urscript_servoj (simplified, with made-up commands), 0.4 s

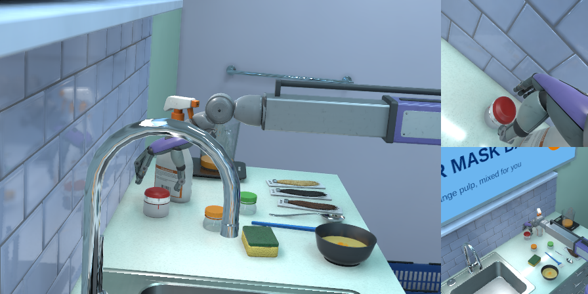R joints -23 88 259 4 -45 -5, 842 365 989, 9 5 -99, 89 45 11, 77, tips 15 1 122, 21 94 122, 4 94 123, -12 94 120, -28 94 102. Torso joints 703. Camera 158 1519 1436, 40 -88 -25, -90 -44 9
servoj([-0.4036, 1.5362, 0.259, 0.0639, -0.7849, -0.0921])
rq_move(44)
set_thumb([0.015, 0.001, 0.122])
set_index([0.021, 0.094, 0.122])
set_middle([0.004, 0.094, 0.123])
set_ring([-0.012, 0.094, 0.120])
set_little([-0.028, 0.094, 0.102])
set_torso([0.703])

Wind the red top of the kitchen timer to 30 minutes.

servoj([-0.4011, 1.5004, 0.264, 0.0968, -0.7532, -0.1405])
set_index([0.021, 0.094, 0.121])
set_ring([-0.013, 0.095, 0.120])
